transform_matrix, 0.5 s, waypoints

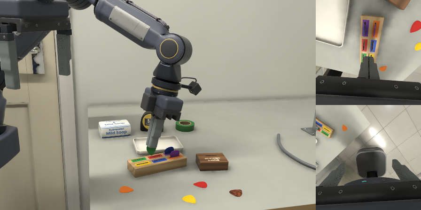R 445 8 265, 0 0 -100, 0 -100 0, 110. L 553 237 71, -15 -17 -97, 76 -65 0, 0. Camera 832 -399 378, -37 88 -29, 92 39 2
right matrix: 1.000 0.001 -0.002 0.445 0.001 -1.000 -0.001 0.008 -0.002 0.001 -1.000 0.265; gripper: 0.110
left matrix: 0.628 0.763 -0.150 0.553 0.744 -0.646 -0.172 0.237 -0.228 -0.003 -0.974 0.071; gripper: 0.000

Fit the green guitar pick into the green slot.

right matrix: 1.000 0.001 -0.001 0.445 0.001 -1.000 0.000 0.008 -0.001 0.000 -1.000 0.265
left matrix: 0.636 0.764 -0.111 0.522 0.752 -0.645 -0.132 0.223 -0.172 0.000 -0.985 0.064
